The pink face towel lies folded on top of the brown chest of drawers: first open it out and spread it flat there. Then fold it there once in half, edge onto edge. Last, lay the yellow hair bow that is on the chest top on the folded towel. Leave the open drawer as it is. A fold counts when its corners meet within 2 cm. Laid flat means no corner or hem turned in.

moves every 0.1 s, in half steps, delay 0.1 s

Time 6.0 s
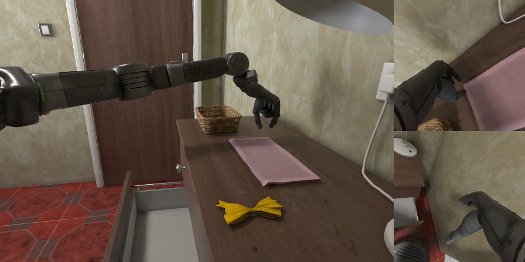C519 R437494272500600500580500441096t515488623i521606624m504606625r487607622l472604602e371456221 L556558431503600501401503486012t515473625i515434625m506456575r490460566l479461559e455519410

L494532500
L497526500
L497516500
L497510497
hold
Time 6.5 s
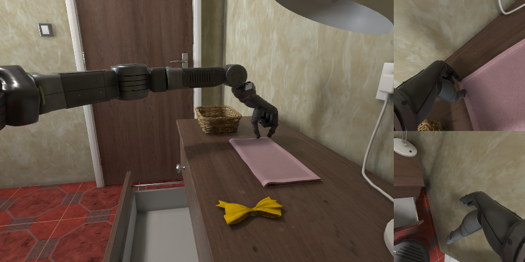C519 R437494272500600500580500441096t515488623i521606624m504606625r487607622l472604602e371456221 L555566431503600501401503486012t515473625i515434625m506456575r490460566l479461559e453519411

hold
hold
L497498500
L497500500
hold
hold
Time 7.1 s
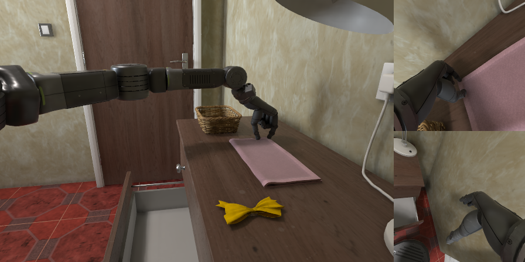C519 R437494272500600500580500441096t515488623i521606624m504606625r487607622l472604602e371456221 L555567431503600501401503486012t515473625i515434625m506456575r490460566l479461559e453519411

hold
Lt500494500i500505500
hold
Li500505500
Lt500494500i500505500
Li501505500
Lt500494500i501506500
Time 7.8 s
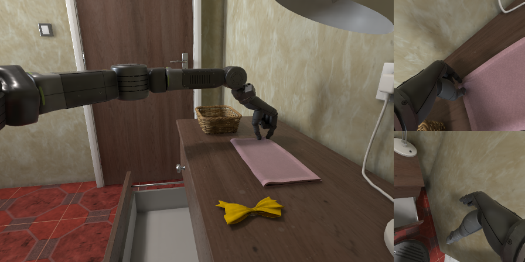C519 R437494272500600500580500441096t515488623i521606624m504606625r487607622l472604602e371456221 L555567431503600501401503486004t515467625i515439626m506456574r490460566l479461559e453519411

Lt500493500i501506500
Lt500493499i501507499
Lt500491499i501507499
Lt500491499i501507499
Lt500494498i500505498
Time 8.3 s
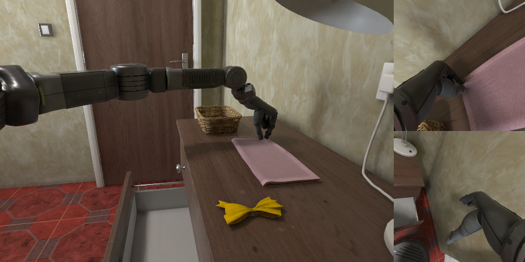C519 R437494272500600500580500441096t515488623i521606624m504606625r487607622l472604602e371456221 L555567431503600501401503486000t515462626i516444626m506456574r490460566l479461559e453519411

Lt501489496i502510497m500500499r500500499
Lt501484494i502515495m500500497r500500497l501500497
Lt502483494i503516494
Lm500500497r500500497
L497500497m500500497r500500497l501499498
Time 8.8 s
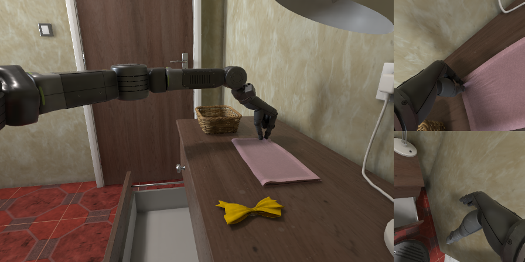C519 R437494272500600500580500441096t515488623i521606624m504606625r487607622l472604602e371456221 L555567431503600501401503486000t515462626i516446626m506456572r490460563l479461557e453519411

Lm500500497l501499498
Lm500500497r500500497l500500498
Lm500500497r500500497l500500498
Lm500500497l500500498
Lm500500497r500499498l500499498
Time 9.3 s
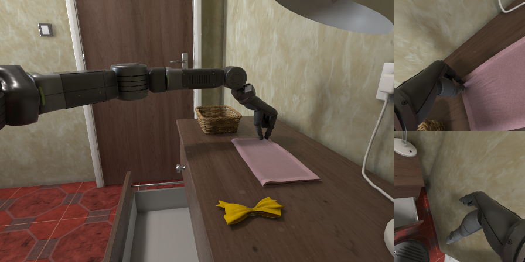C519 R437494272500600500580500441096t515488623i521606624m504606625r487607622l472604602e371456221 L555568431503600501401503486000t516461625i517445626m506456567r490460560l479460554e453519411

Lm500500497r500499498
Ll500499499
L497498497m500499498r500499499l500499499
hold
Lr499499499l500499499
Lr499499499
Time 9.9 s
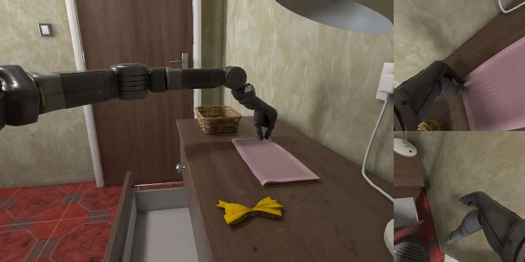C519 R437494272500600500580500441096t515488623i521606624m504606625r487607622l472604602e371456221 L555567431503600501401503486000t516461625i517445626m506455563r490458556l478458551e453519411

Lr500499499
L497496500r500498499
L497492500
L496484498
L492476497
L486470497
L483468497
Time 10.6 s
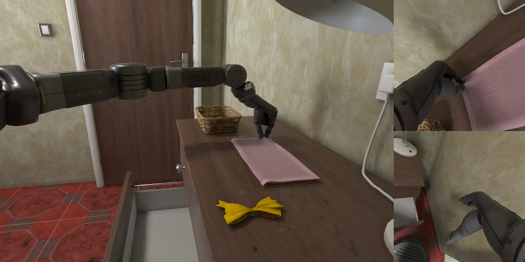C519 R437494272500600500580500441096t515488623i521606624m504606625r487607622l472604602e371456221 L555565431503600501401503486000t516461625i517445626m506455563r490457555l478458551e452518411

L484472498
hold
hold
hold
hold
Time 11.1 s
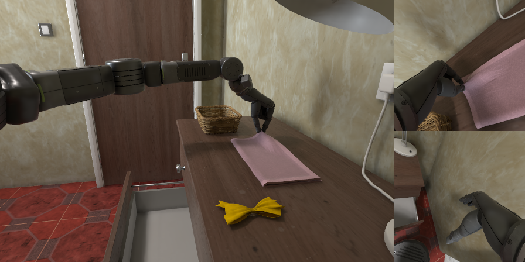C519 R437494272500600500580500441096t515488623i521606624m504606625r487607622l472604602e371456221 L552561431503600501401503486000t516461625i518445626m506455563r490457555l478458551e450516413

hold
L483480497
L468464495500500497500
R496498498 L446450493500498494500e440462535
L432450490500500494500
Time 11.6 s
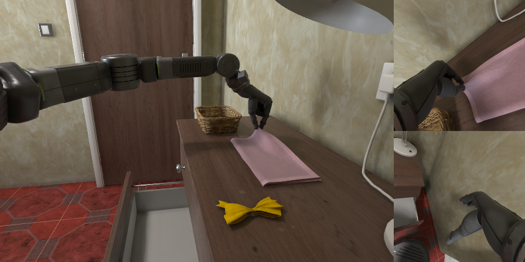C519 R437494272500600500580500441096t515488623i521606624m504606625r487607622l472604602e371456221 L549557430504600501401505486000t516461625i518445626m506455563r490457555l478458551e446513416

L420458488500500494500
L411472488500500494500
L410488487500500494500
L410500487500502494500
L410512487500502494500
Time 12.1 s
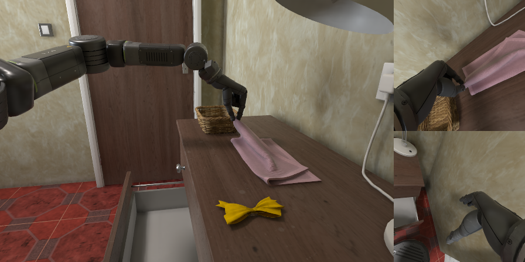C519 R437494272500600500580500441096t515488623i521606624m504606625r487607622l472604602e371456221 L528550427510599502402510485000t516461625i518445626m506455563r490457555l478458551e423501424

L411520488500500494500
L415532487499500496500
L424542487499500496500
L432550487500500497500
L441552490502500496500
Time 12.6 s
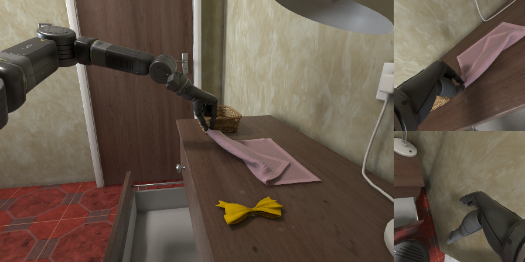C519 R437494272500600500580500441096t515488623i521606624m504606625r487607622l472604602e371456221 L507558424515599502402516486000t516461625i518445626m506455563r490457555l478458551e401496425

L453544492
L468530492i501516495
L485514495t500490496i500510496m500500502r500501502l500501501
L494504497t500500498i499500498m500501506r500502506l501502505
Lt501507499i499490500m500502507r500501506l501503506
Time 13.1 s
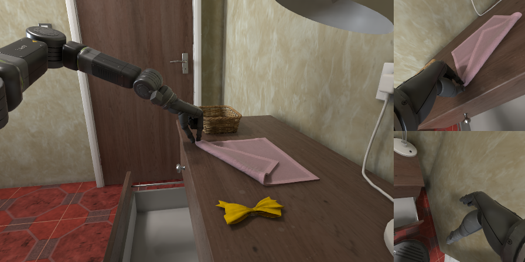C519 R437494272500600500580500441096t515488623i521606624m504606625r487607622l472604602e371455222 L498566423517598502403517486000t515462625i516445626m506455564r490457557l478459551e392497425

Lt500509499i499491499m500501508r500502508l501502507
Lt500509500i499492500
Lt500504500i500498500m500499503l500500502
Lm500500502l500500501
L500494497t500502500i500497500
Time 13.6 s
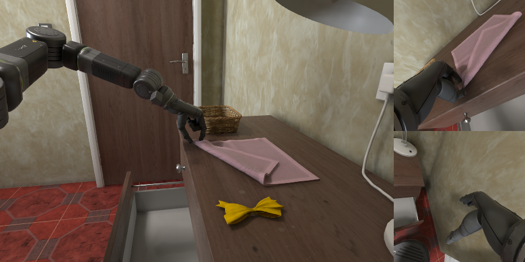C519 R437494272500600500580500441096t515488623i521606624m504606625r487607622l472604602e371455222 L498566423517599502402517486009t515471624i515436626m506456573r490460565l479461559e392497425

L501476499t500503500
L506454497500502500500i499496500e497488494
L516440493500506500500
L530442485500510500500i500499500
L554460473500520503500
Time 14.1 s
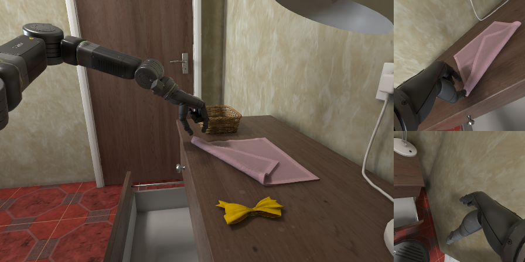C519 R436494272500600500580500441096t515488623i521606624m504606625r487607622l472604602e371456221 L500558423517599502402517488014t515473624i515433626m506457574r490460566l478461559e392495424

L573482461503528506500
L587496452501534507500
L593498450501536507500
L594498448503538506500
L593498450503538506500
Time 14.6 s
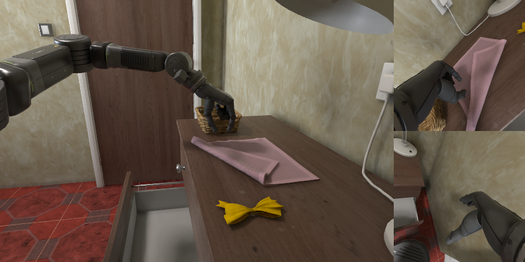C519 R437494272500600500580500441096t515488623i521606624m504606625r487607622l472604602e371456222 L521554412511599499402511515014t515473624i515433625m506457574r490460566l478461559e411501426

L594498448503538506500
L594498448503538506500
L589498451503536506500
L579498458501532504500
L560498467501526504500
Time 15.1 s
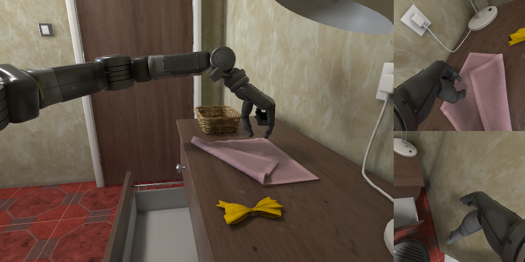C519 R437494272500600500580500441096t515488623i521606624m504606625r487607622l472604602e371456221 L544554400505600498412505546014t515473624i515433625m506457574r490460566l478461559e441513418

L540500478501518501500
L517500489
L503500497
hold
L497498500
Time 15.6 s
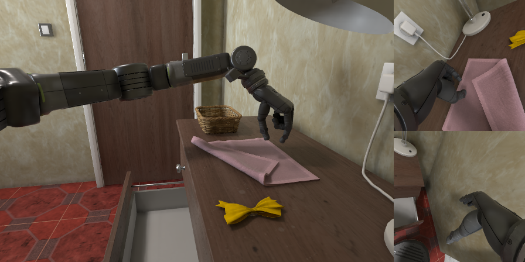C519 R437494272500600500580500441096t515488623i521606624m504606625r487607622l472604602e371456221 L551555396503600498417504556014t515473624i515433625m506457574r490460566l478461559e455520409

hold
hold
hold
L490508490500502500500
L482520481501506501500
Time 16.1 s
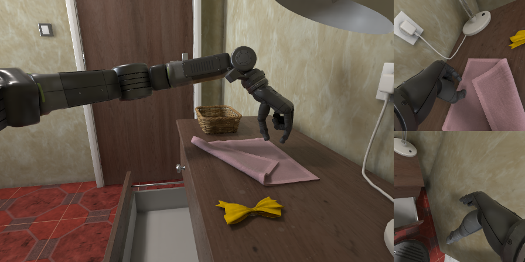C519 R437494272500600500580500441096t515488623i521606624m504606625r487607622l472604602e371456221 L552556395503600498417504556014t515473624i515433625m506457574r490460566l478461559e455520409

L478532474501508501500
L481534474500508500500
L486536483
L492532491
L494522497
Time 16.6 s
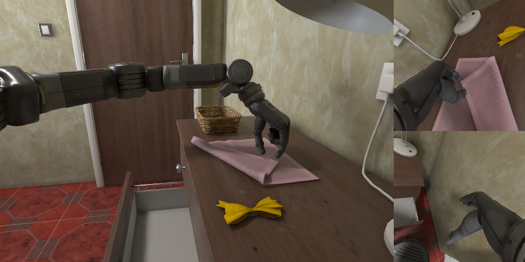C519 R437494272500600500580500441096t515488623i521606624m504606625r487607622l472604602e371456221 L548565390502600498420503560014t515473624i515433625m506457574r490460566l478461559e452518412

L496510498t500498500i499503500
L497502500t500496500i500505500
L497500500t500496500i500505500
L499500499t500496500i501506500
L499500499t500496500i500506500
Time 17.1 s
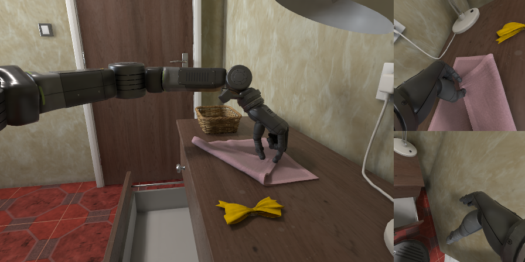C519 R437494272500600500580500441096t515488623i521606624m504606625r487607622l472604602e371456221 L547567390502600498420503560009t515471624i515437626m506457574r490460566l478461559e451518412

Lt500496500i500506500
Lt500496500i501506500
L497498500t500495500i501507500
Lt500495500i501508499
Lt500493500i501509498
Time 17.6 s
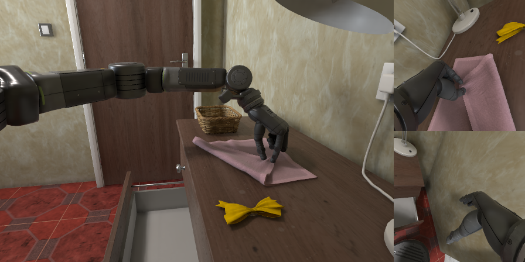C519 R437494272500600500580500441096t515488623i521606624m504606625r487607622l472604602e371456221 L548567390502600498420503560003t515468625i516443627m506457574r490460566l478461559e451518412

Lt500494499i501507498
L497500500t501492497i502510497
Lt501488496i502513496m500500497r500500498l501499498
Lt502485495i503514495r500500497
Li502514495m500500497l501500497
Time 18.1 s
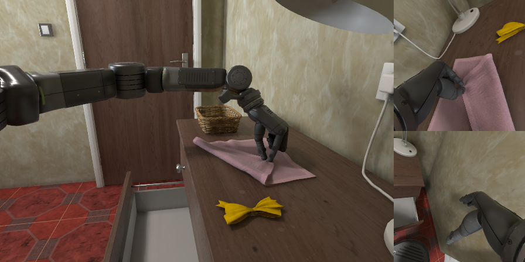C519 R437494272500600500580500441096t515488623i521606624m504606625r487607622l472604602e371456221 L547568390502600498420503560000t514465625i517449626m506457573r490460565l479461558e451518412

L497498500m500500497r500500497l501500497
Lm500500497r500500497
L497494500m500500497l500500498
L497486500m500500497r500500497l500500498
L487472498m500500497l500500498
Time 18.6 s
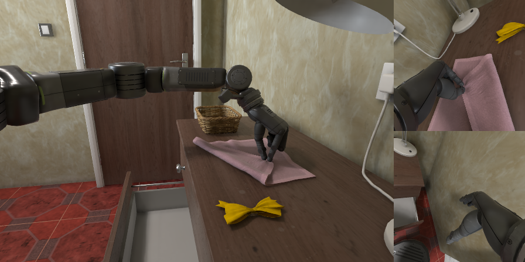C519 R437494272500600500580500441096t515488623i521606624m504606625r487607622l472604602e371456221 L547567390502600498420503560000t514465625i517450625m506457568r490460561l479461555e451518412

L477458497t502485496m500500497r500499497l500499498
L468448495m500500497l500499498
L465448495m500499498
L475466497t502485495i502514494m500499498r500499499l500499499
L489486497i502514494m500499499
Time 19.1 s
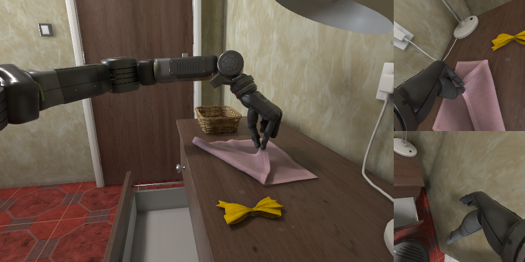C519 R437494272500600500580500441096t515488623i521606624m504606625r487607622l472604602e371456221 L541557390503600498420503560000t514464625i517450625m507456564r490459557l479459552e446515416

Lt501484495m500499499r499499499l500499499
Li496504498r499499499
Lt505490497i497502499r499499499
Li497503498r500499499
Lt506496500i498498501m500501502r500500501l501500501
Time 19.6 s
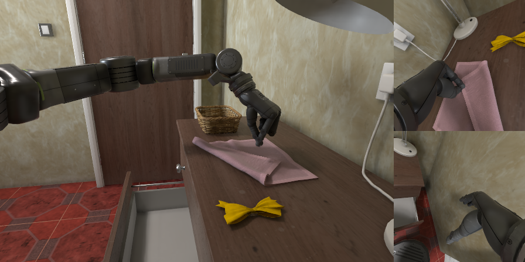C519 R437494272500600500580500441096t515488623i521606624m504606625r487607622l472604602e371456221 L541557389502600498420503560000t509457623i519458622m506455563r490458556l478458551e445514416

Lm500501503r500500503l501501502
Lt507498500i499497501m500501504r500501503l501501503
Lt507502501i500494502m500501505r500501504l500502504
Lt506502501m500500505r500501505l500501504
Lt506498500i501498501m500500503r500501503
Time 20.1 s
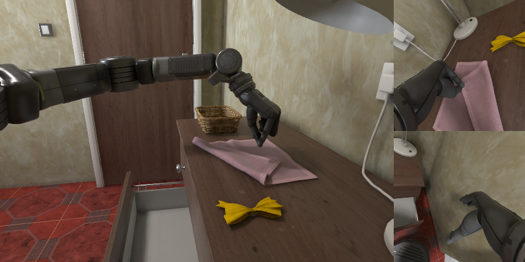C519 R437494272500600500580500441096t515488623i521606624m504606625r487607622l472604602e371456221 L541557389502600498420503560000t508458623i518454624m506457568r490459560l478460555e445514416

L508494503t506500500i501497501m500500502
L527490510t505507501i499489503m500500502r500500502l501500501
L538488514t505516501i499481502m500500504r500500502l501501502
L538488514t505517501i499481502r500500502l501501503
L525492509i498482500r500500502l500500502
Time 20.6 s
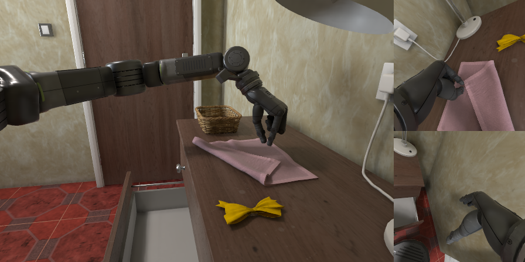C519 R437494272500600500580500441096t515488623i521606624m504606625r487607622l472604602e371456221 L547556392502600498420503560002t513467624i518442627m506456573r490459564l479461558e450517413

L511496503i498492499l500500501
L500500500
hold
Lt501500501
Li499500500
hold
L497498500t500498500i499501500
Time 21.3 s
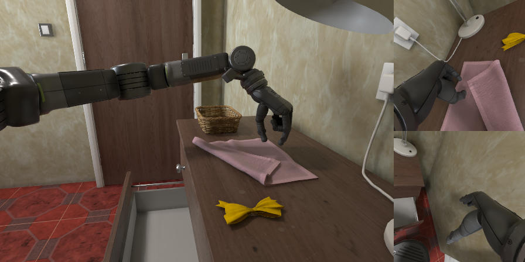C519 R437494272500600500580500441096t515488623i521606624m504606625r487607622l472604602e371456221 L549556392502600498420503560016t514475624i516432625m506456574r490459566l479461559e454519410

L496510496t500499500i499500500
L493522490
L492532489
L493534490
L494534494
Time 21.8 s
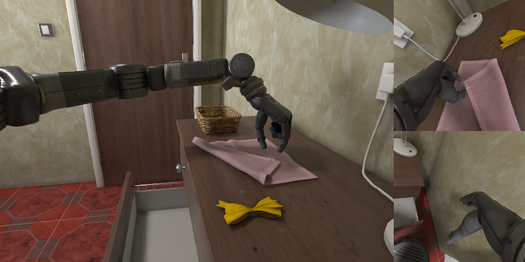C519 R437494272500600500580500441096t515488623i521606624m504606625r487607622l472604602e371456221 L549561391502600498420503560015t515474625i515432625m507456574r490459566l479461559e453519411

L497528494
L497518497
L497510497t500497500i500503500
L497504500t501495500i501505500
L497502500t501495500i501506500
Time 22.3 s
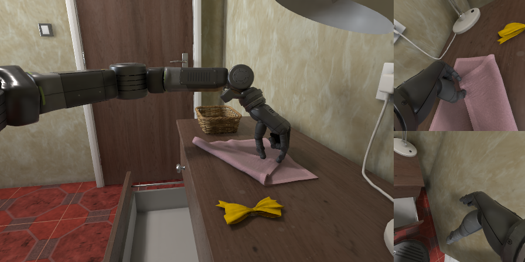C519 R437494272500600500580500441096t515488623i521606624m504606625r487607622l472604602e371456221 L548567390502600498420503560013t515473625i515433626m507456574r490459566l479461559e452519412

Lt500495500i500506500
Lt500495500i500506500
Lt500495500i500506500
Lt500494500i501507500
Lt500494500i501507500
